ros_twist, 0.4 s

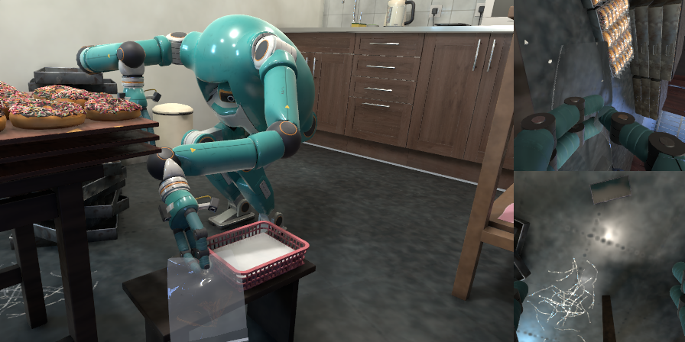R 507 15 464, 0 0 -100, 0 100 0, 126, tips 0 -75 146, 12 74 147, -12 74 147. L 670 539 352, 19 80 -58, 13 56 82, 0, tips 0 8 147, 12 -4 148, -12 -4 148. Camera 1041 1015 722, -69 -65 -30, -70 72 4

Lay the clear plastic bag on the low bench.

right_twist: {linear: {x: 0.000, y: 0.000, z: 0.000}, angular: {x: 0.00, y: 0.00, z: 0.00}}
right_gripper: {position: 0.126}
right_thumb: {thumb_x: 0.000, thumb_y: 0.000, thumb_z: 0.000}
right_index: {index_x: 0.000, index_y: 0.000, index_z: 0.000}
right_middle: {middle_x: 0.000, middle_y: 0.000, middle_z: 0.000}
left_twist: {linear: {x: -0.014, y: -0.140, z: -0.050}, angular: {x: -0.07, y: 0.01, z: 0.29}}
left_gripper: {position: 0.000}
left_thumb: {thumb_x: 0.000, thumb_y: 0.000, thumb_z: 0.000}
left_index: {index_x: 0.000, index_y: 0.000, index_z: 0.000}
left_middle: {middle_x: 0.000, middle_y: 0.000, middle_z: 0.000}
